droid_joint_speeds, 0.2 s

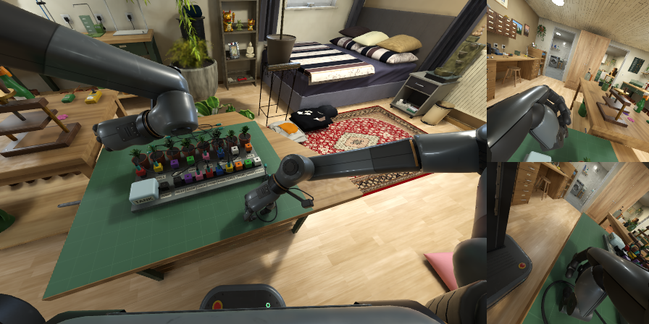R joints 84 68 -112 115 -48 32 102, 368 -56 -1, -1 0 -100, -25 97 1, 6, tips 18 30 107, 25 62 109, 6 44 75, -13 40 67. L joints 136 59 -135 111 -96 110 21, 485 325 264, 57 61 -55, 66 -74 -13, 0, tips 13 -50 101, 24 -44 101, 6 -44 67, -13 -41 60. Torso joints 514. Base. Head -1 47. Camera 129 -2 528, 68 -2 -74, -3 -100 0

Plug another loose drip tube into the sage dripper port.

[0.00, 0.00, 0.00, 0.00, 0.00, 0.00, -0.01, 0.99, 0.000, 0.000, 0.000, 0.000, -0.008, -0.004, 0.000, 0.000, 0.000, 0.000, 0.000, 0.000, 0.00, 0.00, 0.00, 0.00, 0.00, 0.00, 0.00, 1.00, -0.031, 0.139, 0.100, 0.007, -0.121, 0.104, 0.000, 0.000, -0.007, 0.000, 0.000, -0.007, -0.001, 0.000, 0.000, 0.00, 0.00, 0.00]
